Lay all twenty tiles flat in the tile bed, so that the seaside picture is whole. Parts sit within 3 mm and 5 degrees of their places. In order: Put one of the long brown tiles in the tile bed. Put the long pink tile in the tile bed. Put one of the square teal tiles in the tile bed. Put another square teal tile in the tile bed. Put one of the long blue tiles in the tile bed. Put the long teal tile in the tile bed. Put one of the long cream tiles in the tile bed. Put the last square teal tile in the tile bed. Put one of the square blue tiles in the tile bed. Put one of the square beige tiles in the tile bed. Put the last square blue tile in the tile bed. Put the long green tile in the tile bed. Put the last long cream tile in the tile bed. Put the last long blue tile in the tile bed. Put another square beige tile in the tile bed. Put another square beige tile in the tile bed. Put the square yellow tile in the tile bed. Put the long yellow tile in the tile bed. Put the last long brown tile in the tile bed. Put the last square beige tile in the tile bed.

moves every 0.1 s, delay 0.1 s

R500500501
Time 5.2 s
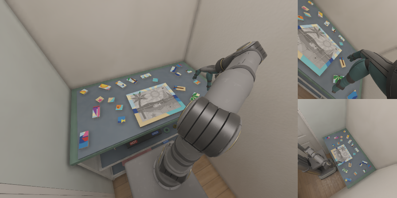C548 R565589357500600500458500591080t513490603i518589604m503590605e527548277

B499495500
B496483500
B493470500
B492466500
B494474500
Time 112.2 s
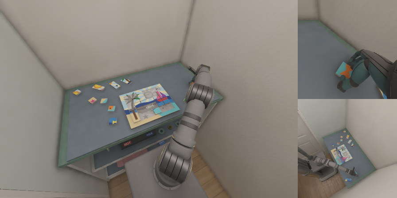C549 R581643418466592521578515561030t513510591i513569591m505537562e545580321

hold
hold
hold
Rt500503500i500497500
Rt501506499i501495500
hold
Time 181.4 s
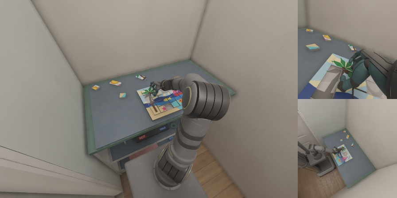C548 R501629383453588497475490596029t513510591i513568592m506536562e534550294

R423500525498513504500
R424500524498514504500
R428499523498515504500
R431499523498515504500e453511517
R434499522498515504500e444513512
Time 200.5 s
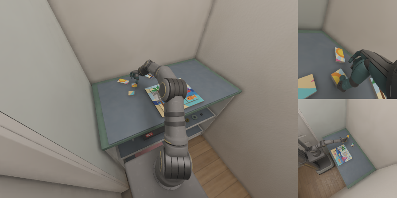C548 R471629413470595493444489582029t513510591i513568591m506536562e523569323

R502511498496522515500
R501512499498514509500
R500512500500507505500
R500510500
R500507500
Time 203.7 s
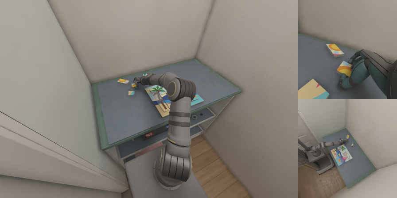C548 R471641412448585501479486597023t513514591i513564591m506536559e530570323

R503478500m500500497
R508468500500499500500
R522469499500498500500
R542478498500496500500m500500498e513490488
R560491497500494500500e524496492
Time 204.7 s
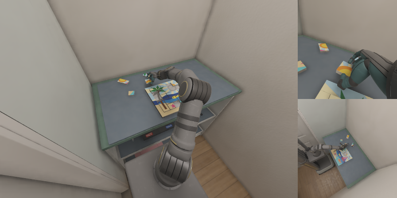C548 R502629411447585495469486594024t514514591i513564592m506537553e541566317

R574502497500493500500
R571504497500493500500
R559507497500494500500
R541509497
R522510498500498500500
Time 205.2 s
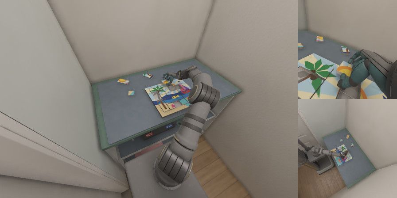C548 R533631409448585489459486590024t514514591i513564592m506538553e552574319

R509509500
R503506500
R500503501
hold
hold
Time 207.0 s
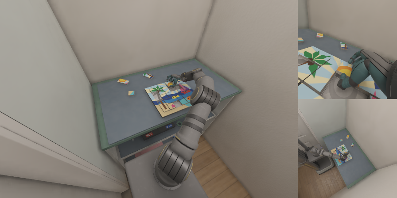C548 R538634408448585488457486589024t514514591i513564592m506538553e554578320

R500508500500499500500
R500508500
hold
R499503500
hold
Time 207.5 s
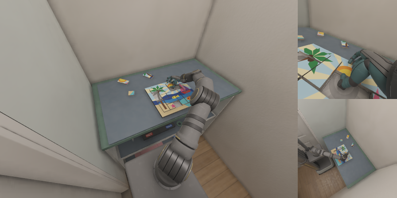C548 R538637408448585488456486589024t514514591i513564592m506538553e555580321

hold
R500499500
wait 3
Rt500504499i501495498
Rt500501500i500499500
Rt500499500i500501500
Rt500498500i500502500
Rt499497500i500503500
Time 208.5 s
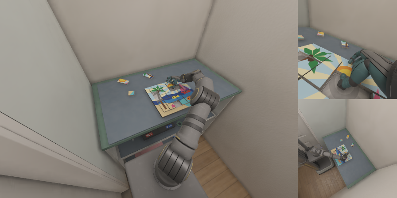C548 R538637408448585488456486589024t514514591i513564592m506538553e555580321

Rt498497500i499504499m500499503
Rt499498500m500499506
Rt500499500m500499506
R500497500m500500505
R500492500m500500504
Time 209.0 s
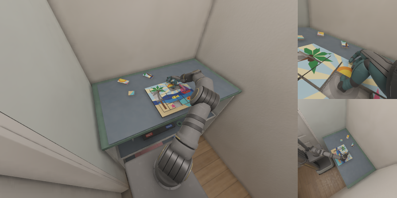C548 R538637408448585488456486589029t512510591i513569591m506536557e555580321

R497485500
R491479501499502500500
R478479504499505500500
R460485507498510499500
R443493510498514499500
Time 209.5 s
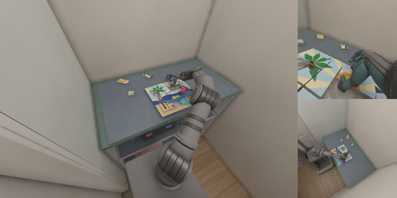C548 R536631409448584488458487590030t513510591i513569591m506536562e553576320

R432498511497517499500
R428499512497518499500
R426499512497518499500
R426499512497518499500
R426500512497518499500
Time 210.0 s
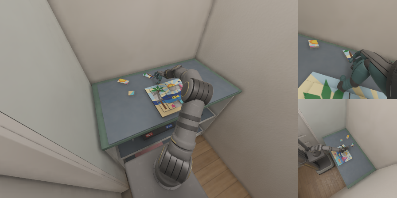C548 R511630413447585496477491597030t513510591i513569591m506536562e540566317

R427500512497518499500
R427500513497518500500
R427499513497518500500
R426500512497518500500
R427501512497518500500
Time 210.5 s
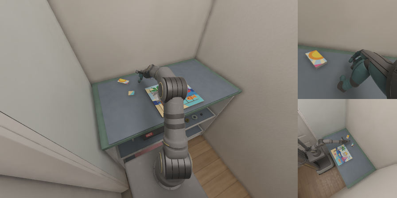C548 R480630419448585505504496600030t513510591i513569591m506536562e518565319

R430504511498518500500
R441507509499515500500
R457510506499510500500
R476511503500506500500
R491510502
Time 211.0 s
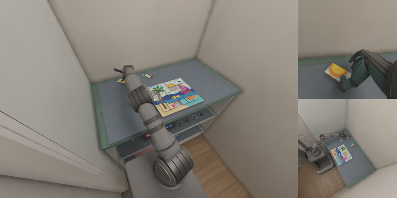C548 R450632425451586515529500596030t513510591i513569591m506536562e491577319

R498507500
R501504500
hold
hold
hold
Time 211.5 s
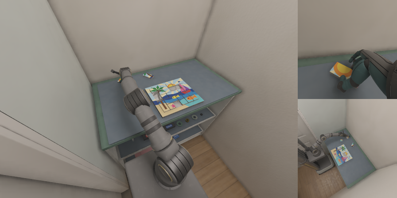C548 R447635425451586517532500595030t513510591i513569591m506536562e489580319

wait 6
R501500500
hold
hold
R501499500
hold
R501500500
R501502501
R501505501499500501500
R501510501
R501514500
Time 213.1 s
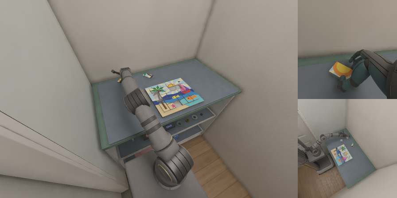C548 R447635425451586517532500595030t513510591i513569591m506536562e489580319

R501513500
R501509500
hold
R501502500
hold
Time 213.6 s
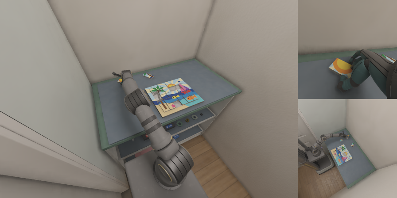C548 R447640425451586516532501595030t513510591i513569591m506536562e489582320

hold
hold
Rt500503500i500497500
Rt501506499i501495500
hold
Rt501504500i501495500
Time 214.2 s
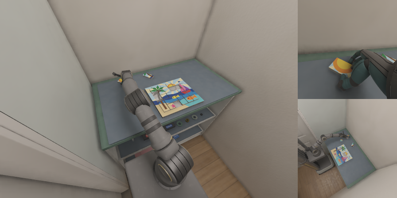C548 R448641425451586516532501595024t513514590i513566591m506536562e489582320

Rt500497500i500498500
Rt499500500i500497500
Rt500504499i501495498m500500498
Rt500503500i500497499m500500497
R500498500t500505499i500495499
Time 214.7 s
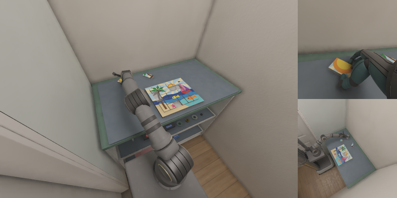C548 R448640425451586516532501595023t513514591i514563591m506536561e489582320

R500492500t500505499m500500497
R501484500t500506498i501493498
R507473499500499500500t500507499i501492498m500500497
R516468497500497500500
R537474493500493500500t501508498i502491497m500500497
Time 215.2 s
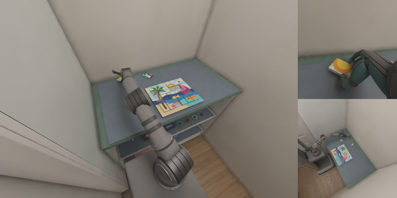C548 R448636425451586516531501595023t513514591i513564592m506536557e489580319

R556485488500488501500
R572494484500485501500
R578497482500483500500m500501499
R580498481501482500500
R581498481501481500500
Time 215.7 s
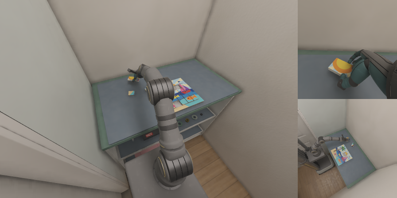C548 R474630419448585506513501599023t514514591i514563592m506537554e510565318

R581498481500481501500e557494494
R582498482500481501500e548500495
R582499482500481501500
R583500482500482501500
R582500481499482501500
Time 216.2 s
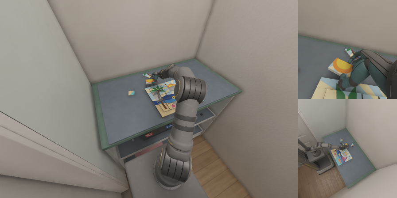C548 R508629410448585493485499599024t514514591i514563592m506537553e534562315

R582501481499482501500
R579503482499482500500
R573505483500484500500
R554507487500488500500
R535509492500492500500
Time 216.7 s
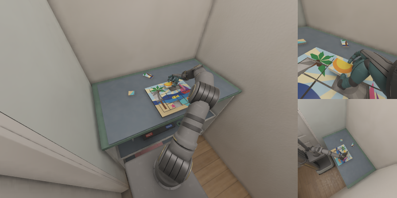C548 R542630402451585480461499592024t514514591i514563592m506537553e549571317

R516508496499496500500
R506507499
hold
hold
hold
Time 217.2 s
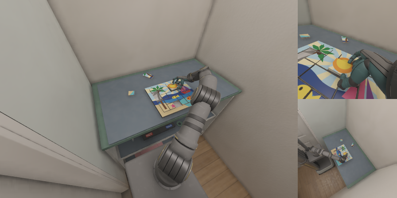C548 R548633400452585477456500590024t514514591i514563592m506537553e554577319

hold
hold
hold
R500500500
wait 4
R499499500
hold
hold
R499500501
hold
hold
R500501500
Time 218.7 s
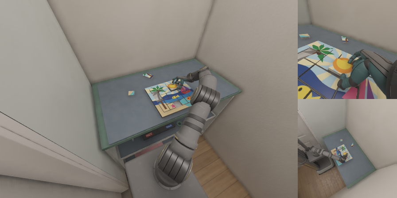C548 R548633400452585477456500590024t514514591i514563592m506537553e554577319

R500502500499500500500
R500505501
R500507501499500499500
R500506501499500499500
R500504500
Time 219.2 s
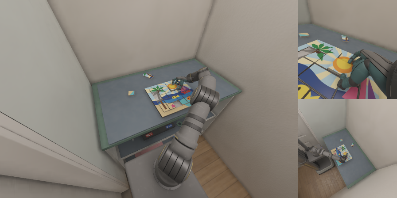C548 R548635401452585476456501590024t514514591i514563592m506537553e554578320

hold
hold
R500500500
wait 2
Rt500504499i500496499
Rt501500500i500499500
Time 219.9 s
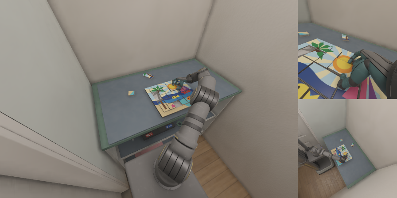C548 R548636401453584475456502590024t514514591i514563592m506537553e554578320

Rt500499500i500501500
Rt498498500i500502500
Rt498496500i500505500m500500502
Ri499505500m500499505
Rm500500505
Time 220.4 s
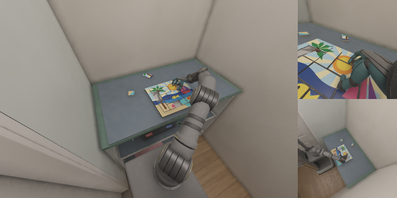C548 R548636401453585475456502590028t512511591i514567592m506537555e554578320

Rt501499500m500500505
R500498500m500500504
R500494500
R498487502500501500500m500500502
R494481505501503500500
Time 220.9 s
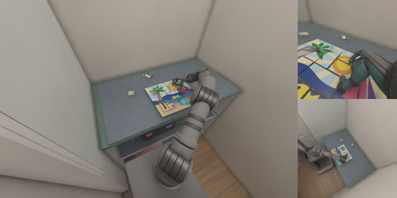C548 R548635401453584475456502590030t513510591i513569592m506537561e554578320

R483481514502509499500
R469487525504517499500
R455494536505524498500
R448498543505528497500
R444499546505530496500
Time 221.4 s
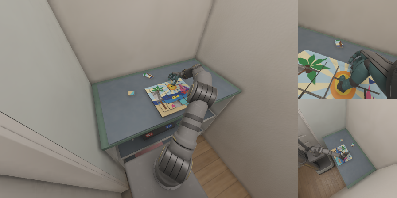C548 R537630410450586489476498597031t513510591i513569592m506537562e548572319

R443499547506531495500
R443500547506532495500
R443501547505533494500
R444503546504532494500
R445505545504530494500
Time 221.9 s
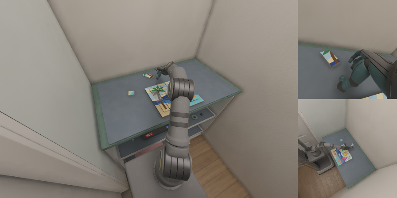C548 R514630431458589516522493597031t513510591i513569592m506537562e529568322

R451506538505525495500
R463508527504518496500
R477510515503510497500
R490510507
R497509502
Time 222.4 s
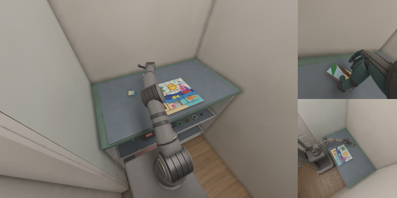C548 R498634444470590531548487587031t513510591i513569592m506537562e504583328

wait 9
R501500500
hold
hold
R501502500
R502505500
